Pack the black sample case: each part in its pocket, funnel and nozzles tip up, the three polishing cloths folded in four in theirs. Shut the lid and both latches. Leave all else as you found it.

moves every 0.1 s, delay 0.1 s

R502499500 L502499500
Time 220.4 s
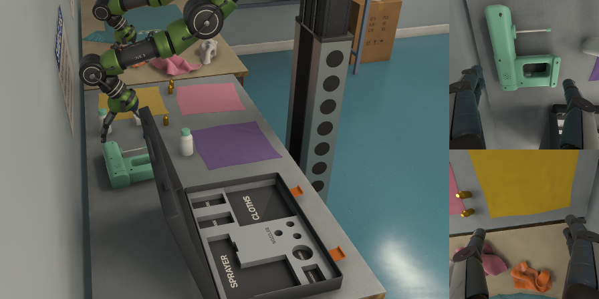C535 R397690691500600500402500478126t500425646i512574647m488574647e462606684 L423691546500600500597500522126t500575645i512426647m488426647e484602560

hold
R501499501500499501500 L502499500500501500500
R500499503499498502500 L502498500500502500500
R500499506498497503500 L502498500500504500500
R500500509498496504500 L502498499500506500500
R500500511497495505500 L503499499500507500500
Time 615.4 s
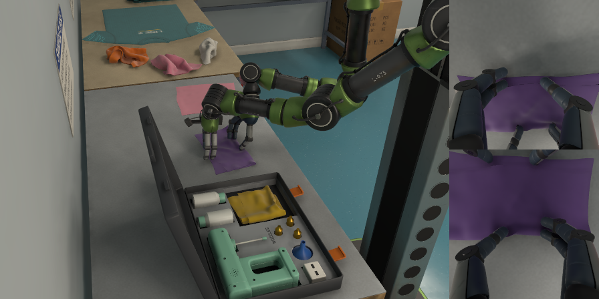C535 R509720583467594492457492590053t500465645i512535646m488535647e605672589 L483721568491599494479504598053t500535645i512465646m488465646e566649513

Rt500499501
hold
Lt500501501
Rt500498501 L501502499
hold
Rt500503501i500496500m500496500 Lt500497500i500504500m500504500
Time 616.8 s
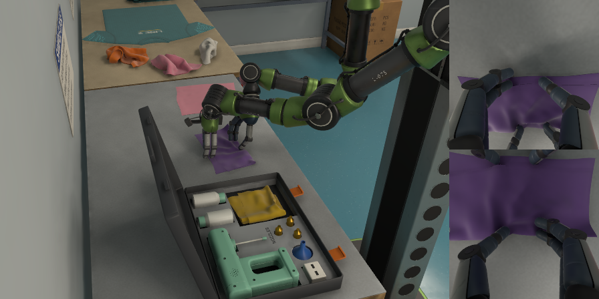C535 R509720583467594492457493590041t500468645i512525646m488527647e605672589 L483721569490599495479503598041t500533646i512476646m488474646e566648513

Rt500502500i500495500m500493499 Li500505500m500505500
Rt500499500i500495500 Li500505500m500505500
Ri500495500m500494500 Li500505500m500505500
Ri500495500m500495500 Lt500499500i500505500m500505500
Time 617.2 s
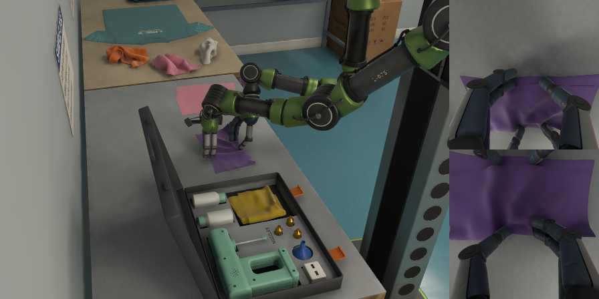C535 R509720583467594492457493590036t500468645i512519646m488523647e605672589 L483721569491599495479503598037t500534646i512481646m488478647e566648513

Ri500495500m500495500 Li500505500m500506500
Ri500495500m500494499 Lt500499500i500505500m500501500
Ri500495500 Li500505500
Ri500495500 Li500505500
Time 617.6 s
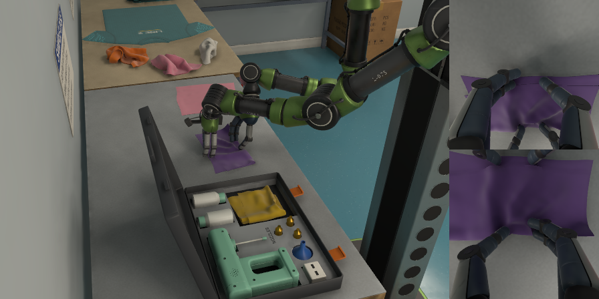C535 R509720583467594492457492590033t500467645i512514647m488521647e605672589 L483721568491599494479504598034t500534646i512487647m488478647e566648513

Ri500495500m500494499 Li500505500
Ri500495500m500494500 Li500505500
Ri500495500 Li500505500
Ri500495500m500499500 Li500505500
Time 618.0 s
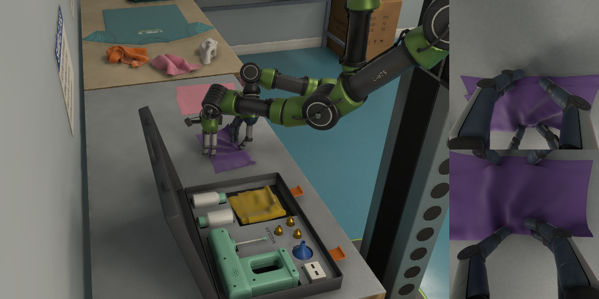C535 R509720583467594492457492590030t500467645i512508647m488520647e605672589 L483721569491599494479504598031t500533646i512493647m488478647e566648513

Ri500495500m500499499 Li500505500
Ri500495500 Li500503500
Rt500505499i500497498m500494498 Lt500489497i500507496m500509497
Rt500515496i500490494m500485495 Lt500479494i500513492m500517494
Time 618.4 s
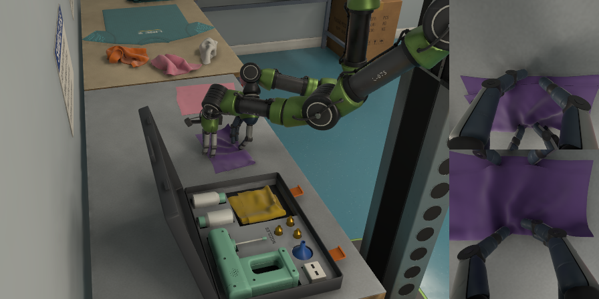C535 R509720583467594492457492590027t500468645i512502647m488521647e605672589 L483721569491599494479504598029t500533645i512498647m488478647e566648513

Rt500525492i500485490m500478492 Lt500472490i500517489m500523491
Rt500523492i500485492m500477492 Li500514492m500519493
Rt500516494i500488494m500481493 Lt500487495i500511496m500513496
Rt500515495i500487494m500489497 Lt500492498i500509497m500505500
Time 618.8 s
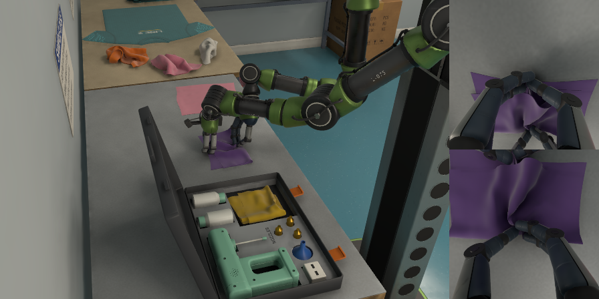C535 R509721583467594493457492590000t500483641i512495642m488504641e605672589 L483722568491599494479504598000t500512639i512508640m488498640e566648513

Rt500512496i500488495m500492498 Lt500497501i500505499m500500502
Rt500514495i500486493m500490497 Lt500500502i500500501m500498503
Rt500515494m500489495 Lt500499501
Rm500488495 Lt500497500m500500501
